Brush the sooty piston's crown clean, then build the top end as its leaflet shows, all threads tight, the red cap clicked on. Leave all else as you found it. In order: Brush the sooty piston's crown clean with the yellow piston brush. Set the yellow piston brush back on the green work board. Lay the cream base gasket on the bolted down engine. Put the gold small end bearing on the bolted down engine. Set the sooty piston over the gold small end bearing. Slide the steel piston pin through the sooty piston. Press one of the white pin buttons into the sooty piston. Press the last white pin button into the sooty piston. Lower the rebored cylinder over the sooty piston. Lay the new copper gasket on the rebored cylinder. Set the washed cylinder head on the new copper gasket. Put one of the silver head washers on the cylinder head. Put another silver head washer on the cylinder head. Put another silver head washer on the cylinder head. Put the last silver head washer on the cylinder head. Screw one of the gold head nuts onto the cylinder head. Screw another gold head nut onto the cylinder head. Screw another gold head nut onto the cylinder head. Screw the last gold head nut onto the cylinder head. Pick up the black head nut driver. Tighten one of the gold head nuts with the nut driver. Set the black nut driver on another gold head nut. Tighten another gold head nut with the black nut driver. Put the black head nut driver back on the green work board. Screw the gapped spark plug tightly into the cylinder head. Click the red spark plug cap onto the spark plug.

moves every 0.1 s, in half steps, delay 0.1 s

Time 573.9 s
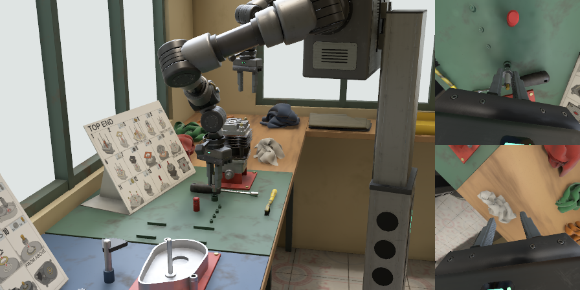C516 R529588746500600500420500560053e575488772 L496640627500600500427500568020e474538580

L520398551500468500500e490442549
L521390561500462500500e492424566
L523388563500460500500e495408574
L523388563498460498500e499392574
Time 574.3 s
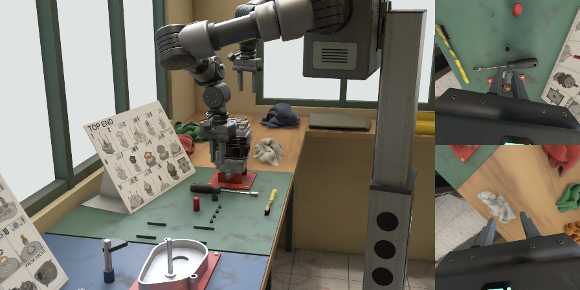C516 R529588746500600500420500560053e575488772 L499622635499600501415499553020e472527588

L523388561498460498500e508388573
Re500502500 L523388561500458498500e516384570
L527394564500456500500e524388567
L529412578500448500500e532416572
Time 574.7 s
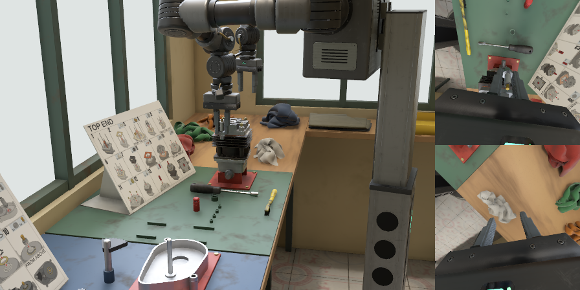C516 R529588746500600500420500560053e575488772 L503601647500600500404500529020e473506601

L534436591500440500500e541442581
L533466593500440498500e547460582
L531484582500448500500
L521496559500462500500
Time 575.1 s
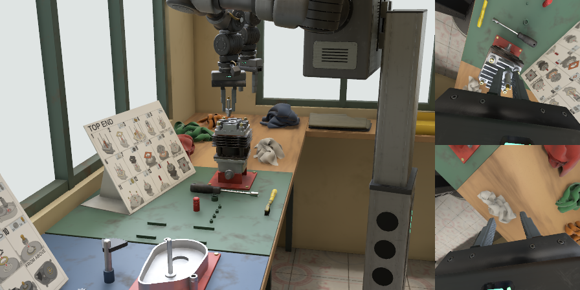C516 R529588746500600500420500560053e575488773 L509588663500600500400500493020e480493616

L514498536502474500500
L504500517
L502500504
hold
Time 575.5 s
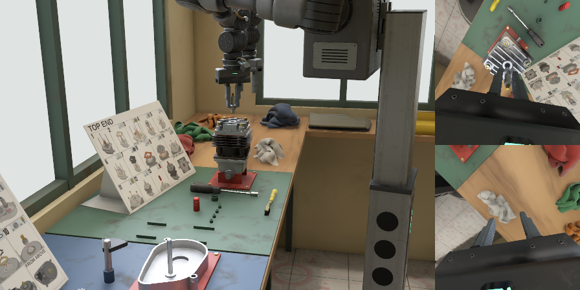C516 R529588746500600500420500560053e575488773 L512587671500600500404500474020e485493623

hold
hold
hold
L500508500
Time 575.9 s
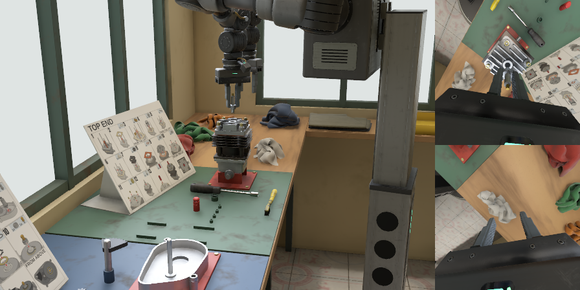C516 R529588746500600500420500560053e575488773 L512587672500600500404500474020e485493624

L498518500
L498530502
L498532502498500500500
L500528502
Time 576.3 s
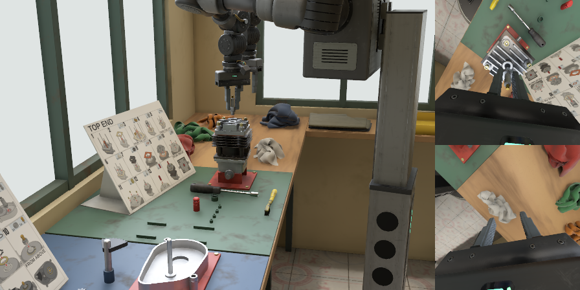C516 R529588746500600500420500560053e575488773 L512590672500600500404500474020e485495624

L500522500
hold
hold
hold
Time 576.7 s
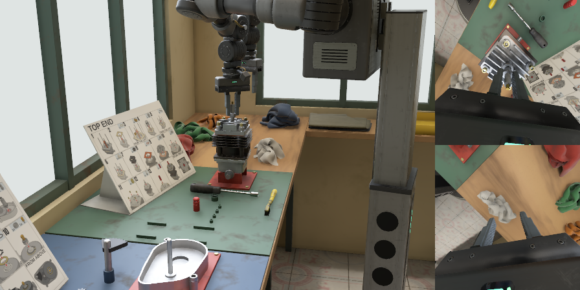C516 R529588746500600500420500560053e575488773 L512595672500600499404500474020e485499625

L500500500
L500502500
L500504500
L500504500
